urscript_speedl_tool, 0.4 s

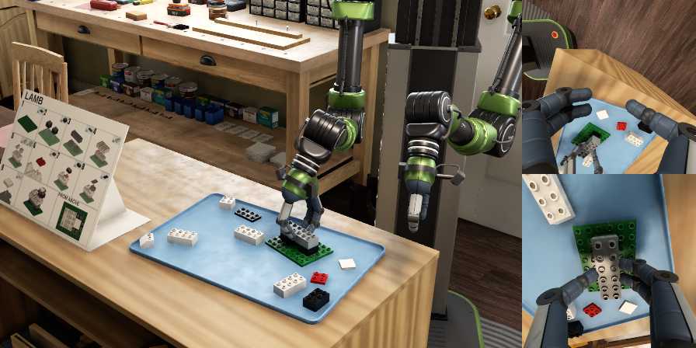R 82 776 1320, 1 100 0, 78 -1 62, 25, tips 0 -22 144, 12 20 145, -12 20 145. L 309 692 1198, 0 100 0, -30 0 -95, 42, tips 0 30 130, 12 -29 131, -12 -29 131. Base. Camera 827, 0 43 90, 100 1 0

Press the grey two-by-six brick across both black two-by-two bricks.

speedl(in_tool([-0.008, -0.008, -0.037, 0.04, -0.02, 0.00]), a=5) # right
rq_move(230) # right
set_thumb([0.000, -0.062, 0.025]) # right
set_index([0.000, 0.051, 0.017]) # right
set_middle([0.000, 0.050, 0.018]) # right
speedl(in_tool([0.000, 0.002, 0.001, 0.00, 0.00, 0.00]), a=5) # left
rq_move(170) # left
set_thumb([0.000, 0.000, 0.000]) # left
set_index([0.000, 0.000, 0.000]) # left
set_middle([0.000, 0.000, 0.000]) # left
set_base([0.000, 0.000, 0.000])
